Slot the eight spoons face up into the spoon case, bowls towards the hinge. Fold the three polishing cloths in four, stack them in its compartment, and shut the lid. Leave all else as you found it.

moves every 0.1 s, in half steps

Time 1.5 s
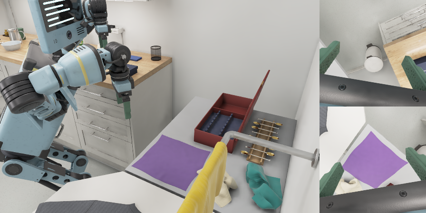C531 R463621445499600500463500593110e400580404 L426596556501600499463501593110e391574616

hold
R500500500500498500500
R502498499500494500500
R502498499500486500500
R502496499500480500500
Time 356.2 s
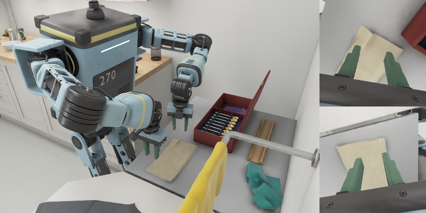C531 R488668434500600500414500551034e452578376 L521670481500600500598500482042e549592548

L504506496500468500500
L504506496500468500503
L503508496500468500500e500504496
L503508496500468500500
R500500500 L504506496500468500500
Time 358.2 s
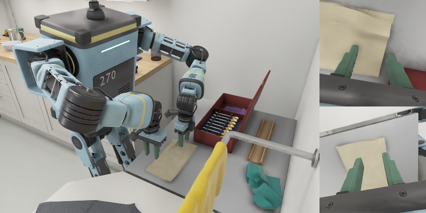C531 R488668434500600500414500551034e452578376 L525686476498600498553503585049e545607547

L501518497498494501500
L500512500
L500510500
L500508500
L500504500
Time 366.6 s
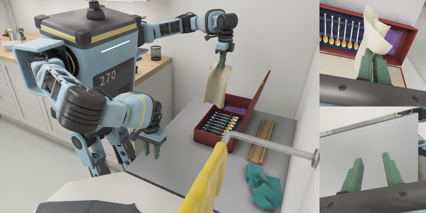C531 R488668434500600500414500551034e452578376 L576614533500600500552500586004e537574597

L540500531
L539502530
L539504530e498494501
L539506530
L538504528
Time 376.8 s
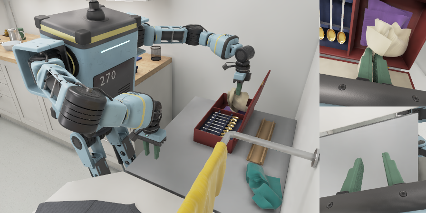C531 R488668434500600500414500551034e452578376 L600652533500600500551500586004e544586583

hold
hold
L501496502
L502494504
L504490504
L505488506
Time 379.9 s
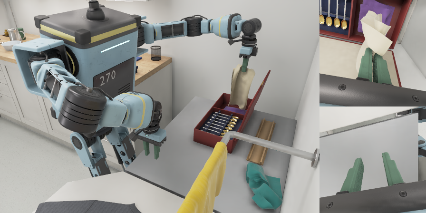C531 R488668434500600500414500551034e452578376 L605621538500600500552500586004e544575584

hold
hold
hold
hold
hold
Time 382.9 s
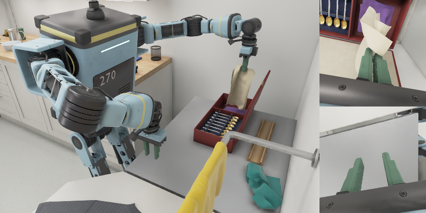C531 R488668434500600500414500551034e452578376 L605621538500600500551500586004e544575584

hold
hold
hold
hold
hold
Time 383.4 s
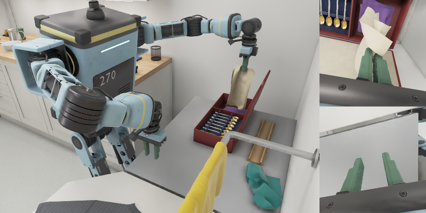C531 R488668434500600500414500551034e452578376 L605621538500600500551500586004e544575584

hold
hold
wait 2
L498496501
L494492501
L489486501
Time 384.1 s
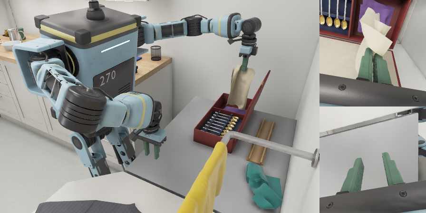C531 R488668434500600500414500551034e452578376 L604620538500600500552500586004e544575584

L487482502
L480478501
L475476499
L470478497
L463482494
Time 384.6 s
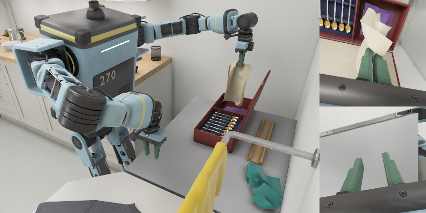C531 R488668434500600500414500551034e452578376 L598614538500600500551500586004e542574588

L457488490
L453492486
L449496483
L446500482
L444500481
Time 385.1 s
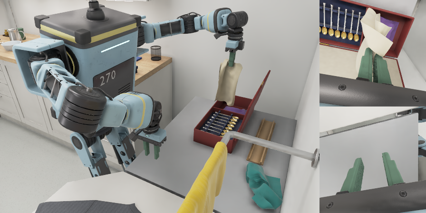C531 R488668434500600500414500551034e452578376 L585612534501600500551500586004e539574593

L444500481
L445500480
L447500479e496494506
L445500480
L445498480
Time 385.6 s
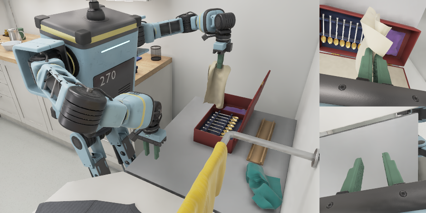C531 R488668434500600500414500551034e452578376 L569613528501600500551500586004e537574596

L445498480
L444500481
L445502480
L445500480
L445500480
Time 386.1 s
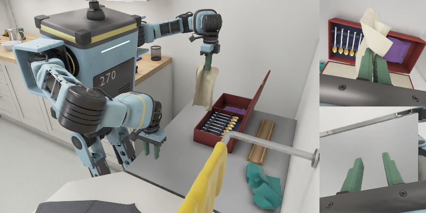C531 R488668434500600500414500551034e452578376 L556613523501600500551500586004e537574596

L447500479
L449502478
L453506477
L456510475
L460512473e513494476
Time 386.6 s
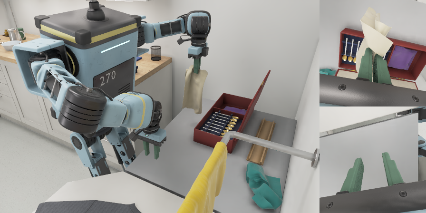C531 R488668434500600500414500551034e452578376 L540614516501600500551500586004e540574592

L465514470
L468516467
L468520467
L471520468
L471518468
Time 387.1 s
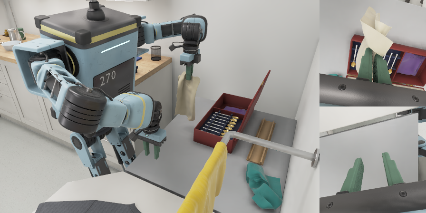C531 R488668434500600500414500551034e452578376 L531619508500600500551500586004e544574582

L471518468
L471520470
L473520473
L480520479
L486520485
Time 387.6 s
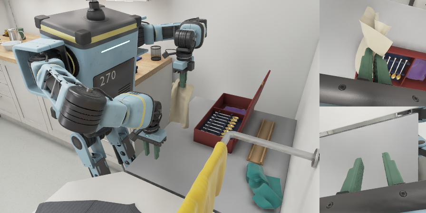C531 R488668434500600500414500551034e452578376 L524624500500600500551500586004e548576572

L492520493
L496520502
L501520506
L504518507
L503512505
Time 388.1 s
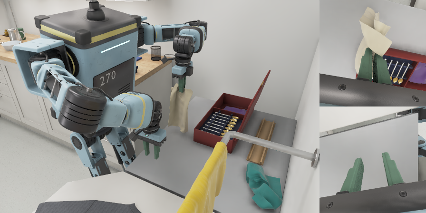C531 R488668434500600500414500551034e452578376 L523630500500600500551500586004e548579572

hold
hold
hold
L504506507
L508514516498500501500
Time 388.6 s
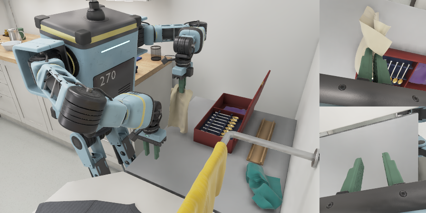C531 R488668434500600500414500551034e452578376 L524630500500600500552500586004e547580574

L512516523496500504500
L516514528494500505500e482500549
L519512533493500504500
L521510537493500504500
L521510538491500504500
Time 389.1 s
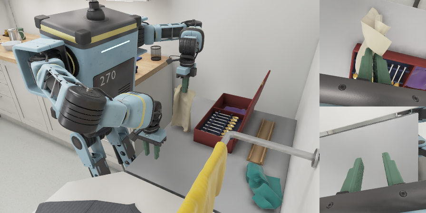C531 R488668434500600500414500551034e452578376 L528634508497600495551506586004e542581588

L521510538491498504500
L521514538492500506500
L523516538492500506500
L521518538491500504500
L521520537491500504500
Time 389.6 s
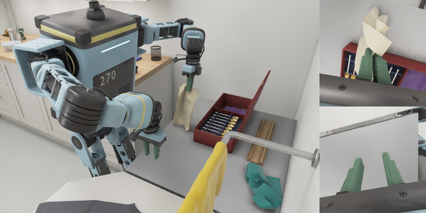C531 R488668434500600500414500551034e452578376 L534638519492599486551517585004e532581604

L520522535492500506500
L521522534494500505500
L521524534493498504500
L519526533491498504500
L518528531491500504500
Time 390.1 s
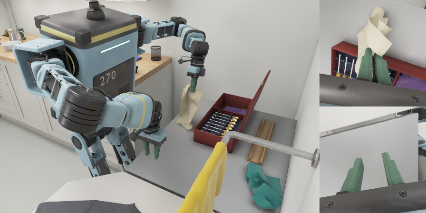C531 R488668434500600500414500551034e452578376 L540645529487597478549526583004e523581613

L517530530491500504500
L517532530492500506500
L517532530494500505500
L516534528493500504500
L515536526491500504500
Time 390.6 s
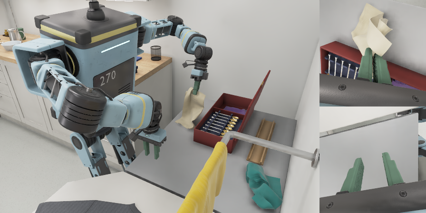C531 R488668434500600500414500551034e452578376 L545654537482594471548534581004e518581617

L514538524491500504500
L513538522491500504500
L513538521491500504500
L510540520492500506500
L509542518494500505500
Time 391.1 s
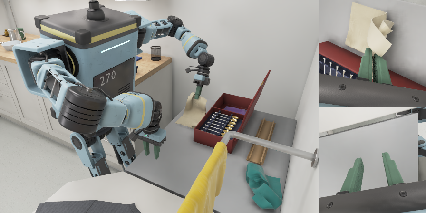C531 R488668434500600500414500551034e452578376 L548665544477590463546543577004e517582618

L510538515493500504500
L509536513493498504500
L506532513495498503500
L504530509495500503500
L504528507495500503500
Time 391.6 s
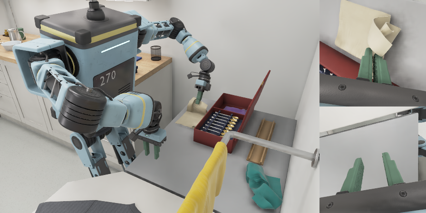C531 R488668434500600500414500551034e452578376 L550674547475587458545549575004e519585616

L503526505495500503500
L503524505496500502500
L503526505496500502500
L503526505495500503500
L502524504495500503500
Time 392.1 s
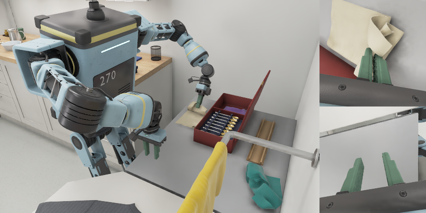C531 R488668434500600500414500551034e452578376 L551681549473584454543554572004e521588614

L502522504496500502500
L502520504496500502500e509502491
L502516504
L503510501498500501500
L499508503
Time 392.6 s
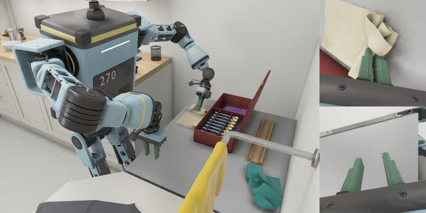C531 R488668434500600500414500551034e452578376 L552686549471582451542557570004e523589612

hold
hold
hold
L501500502
L504500503498500501500
L505500506
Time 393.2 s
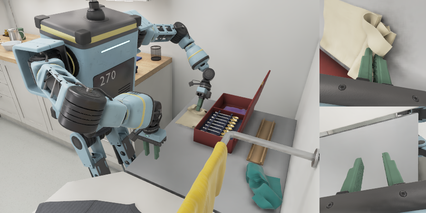C531 R488668434500600500414500551034e452578376 L552687550471582450542558570004e523590612

L504500509499500503500
L506498513497500504500
L509498513495500503500
L512498514
L510498515496500502500
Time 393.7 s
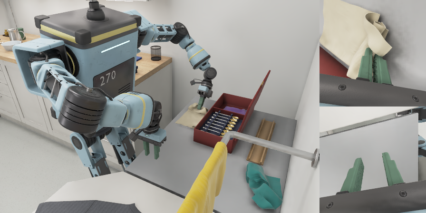C531 R488668434500600500414500551034e452578376 L554686553469580448541560568004e523590611

L508498516495500503500
L507498514495500503500
L508498512
L507500510499500503500
L505500506499500503500
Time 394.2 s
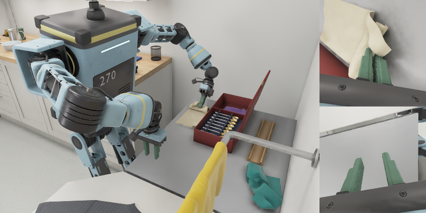C531 R488668434500600500414500551034e452578376 L556686557467577445539564566004e524591611

L503500505498500501500
hold
hold
hold
L501498502
hold
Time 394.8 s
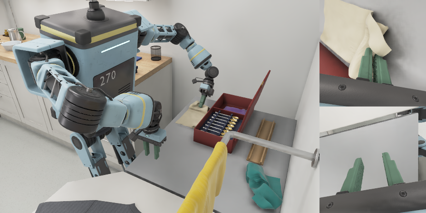C531 R488668434500600500414500551034e452578376 L556686558467577445539564566004e524591611

L504496504
L505492506
L507490510
L505490511
L506490513
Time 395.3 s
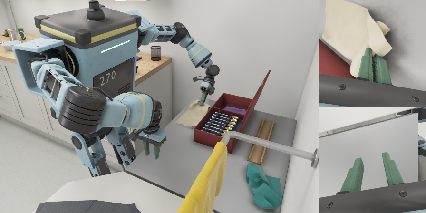C531 R488668434500600500414500551034e452578376 L558683560467577445539564566004e523590612

L508488512
L508488512
L506490513
L505490511
L506492508
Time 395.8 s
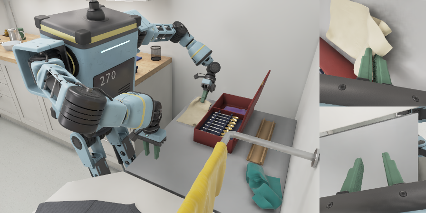C531 R488668434500600500414500551034e452578376 L560681563467577445539564566004e522589613

L504494504
L503496501
L501498502
hold
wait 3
L500502500
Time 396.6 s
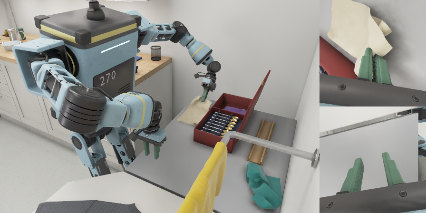C531 R488668434500600500414500551034e452578376 L560680564467577445539564566004e522589613

hold
hold
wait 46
L500502500500500500504
L500504500
L500506500500500500505
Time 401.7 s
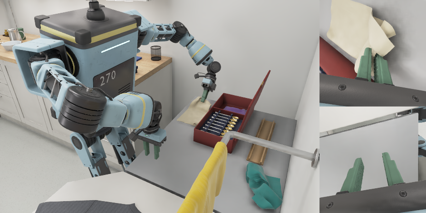C531 R488668434500600500414500551034e452578376 L560681564467577445539564566006e522589613

L500506500
L500506500500500500506
L500504500
L500504500500500500507
hold
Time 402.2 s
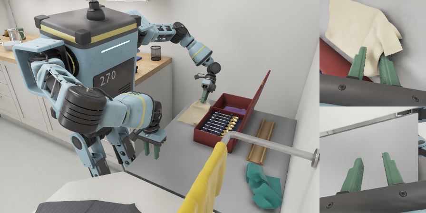C531 R488668434500600500414500551034e452578376 L560682564467577445539564566023e523590612

hold
hold
L500500500500500500507
hold
hold
hold
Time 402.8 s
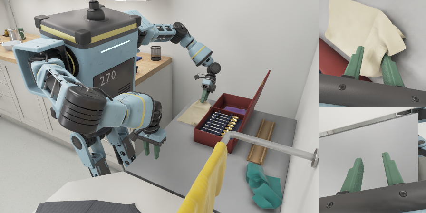C531 R488668434500600500414500551034e452578376 L560682564467577445539564566031e523590612

L502498504500500500503
L504498507
L505496511
L509494513
L511494517
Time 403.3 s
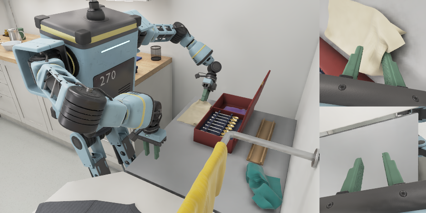C531 R488668434500600500414500551034e452578376 L562681567467577445539564566034e523590612

L511494517
L510494515
L510494515
L510492515502500499500
L507488514507500496500
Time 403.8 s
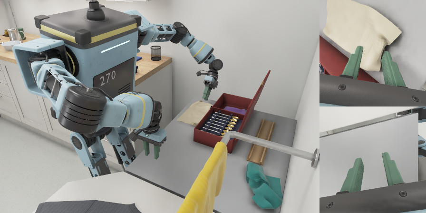C531 R488668434500600500414500551034e452578376 L565679571467577446540563567034e523590612

L505484511512500492506
L504480504515500490500
L504478503519500488505
L501476502521500487500
L502476504521500487504
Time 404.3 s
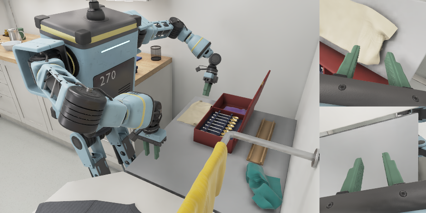C531 R488668434500600500414500551034e452578376 L565674573475587458545549575045e518584617

L502478504521500487500
L501482502518500491500
L500486500513500494500
L501492502
L501498502502500499500
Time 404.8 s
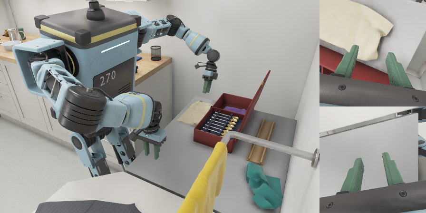C531 R488668434500600500414500551034e452578376 L566669573483594471548534581049e515581620

hold
hold
L496500493502500499500
L490500485505500497500
L483498475510502493500
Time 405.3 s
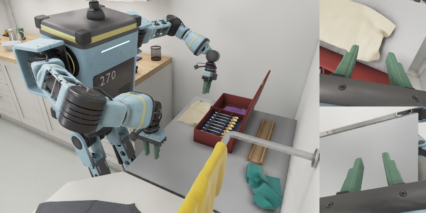C531 R488668434500600500414500551034e452578376 L564669571484595474549531582049e515581620

L478498464513502491500
L471498456519500488500
L468498449521500487500
L466496445521500487500
L466498445521500487500
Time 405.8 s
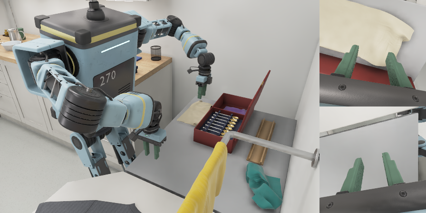C531 R488668434500600500414500551034e452578376 L556668558495600491551510585049e516581619

L467502447518500491500
L467504447513500494500
L468508449507500496500
L469510451504500498500e530514470
L471512450e531510469
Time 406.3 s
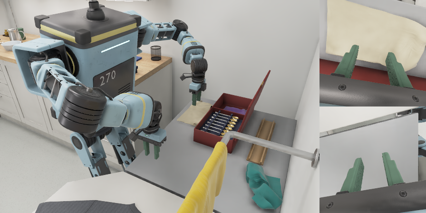C531 R488668434500600500414500551034e452578376 L547670543500600500552500586049e524586611

L471512447e529518468
L468516449e528524466
L471514450
L473512455
L479510462
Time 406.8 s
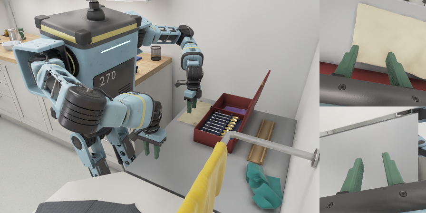C531 R488668434500600500414500551034e452578376 L539674530500600500551500586049e532592602

L484508472
L490504485
L495502494
hold
hold
hold
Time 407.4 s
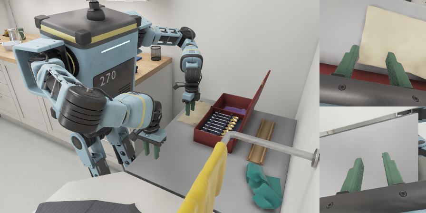C531 R488668434500600500414500551034e452578376 L538675526500600500552500586049e534594599

L499506498
L499512498502500499500
L497522499
L495532498502500499500
L493536499504500498500
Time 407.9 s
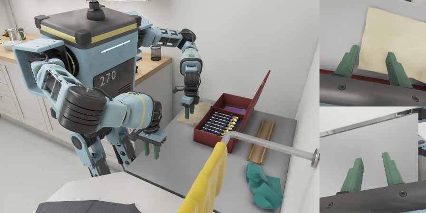C531 R488668434500600500414500551034e452578376 L537681526500600502551499586049e535596597

L495536498
L495532498501500497500
L496528500
L500520500
L500514500
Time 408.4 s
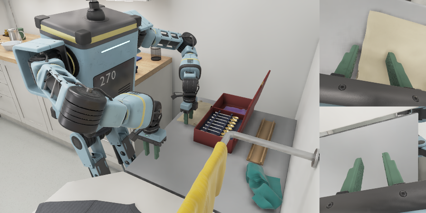C531 R488668434500600500414500551034e452578376 L536688526502600502551497586049e535601594

L500510500
L500506500
L500504500
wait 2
L501502502500500500494
L504502503
L504502504502500499489
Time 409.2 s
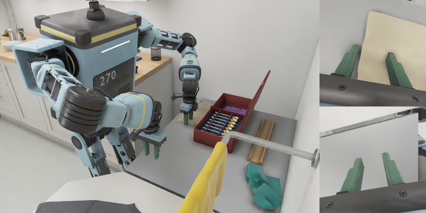C531 R488668434500600500414500551034e452578376 L536689526502600503552497586049e535601594

L505502506
L504502507502500499483
L504502509
L504502507502498499490
L503502505502498499494
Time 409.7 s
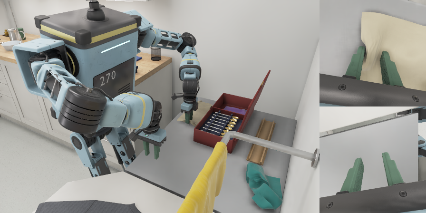C531 R488668434500600500414500551034e452578376 L537689527503600504551495586028e535601594

L503502505502500499492
L504502507
L504502507503500501496
L504502507
L503502505502500499495
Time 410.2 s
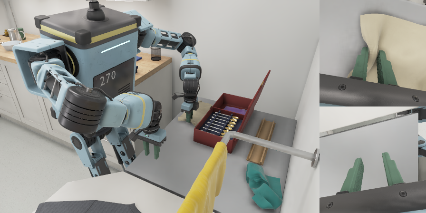C531 R488668434500600500414500551034e452578376 L538689529503600506551494586016e535601595

L504502504503500496500
L503502505505500497496
L504502507505500497500
L504502507504500498495
L503502505504500498500
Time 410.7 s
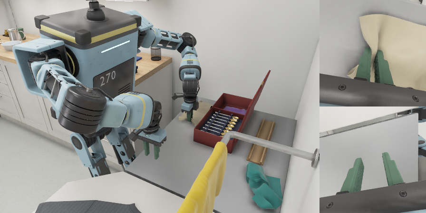C531 R488668434500600500414500551034e452578376 L538689530505599509551490585008e535601594

L503502505504500498500
hold
hold
hold
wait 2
L504500503
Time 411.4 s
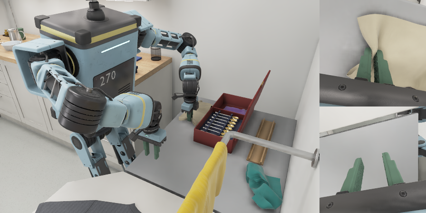C531 R488668434500600500414500551034e452578376 L539689530506599510551488585007e535601594

L504498503500500500500e502490499
L501492502498500501500
L500486500496500502500
L499482503496500504500
L501478502493500504500
